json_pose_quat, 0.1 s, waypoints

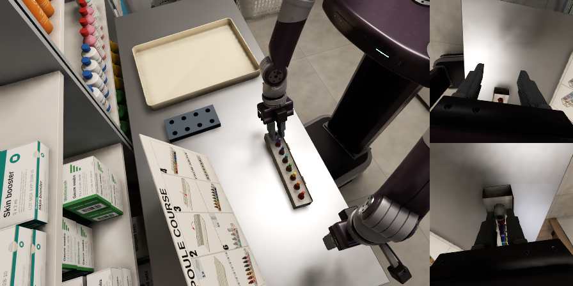R 450 48 61, 6 34 -94, -99 16 0, 21. L 512 391 122, 0 1 -100, 97 -24 0, 62. Base. Camera 772 361 794, -16 -46 -87, -87 48 -9
{"right": {"position": [0.450, 0.048, 0.061], "rotation": [0.136, -0.638, 0.749, 0.114], "gripper": 0.021}, "left": {"position": [0.512, 0.391, 0.122], "rotation": [0.001, -0.788, -0.616, -0.003], "gripper": 0.062}, "base": [0.000, 0.000, 0.000]}

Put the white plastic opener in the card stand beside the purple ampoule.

{"right": {"position": [0.447, 0.031, 0.136], "rotation": [0.137, -0.638, 0.749, 0.113]}, "left": {"position": [0.513, 0.390, 0.122], "rotation": [0.000, -0.786, -0.619, -0.001]}}
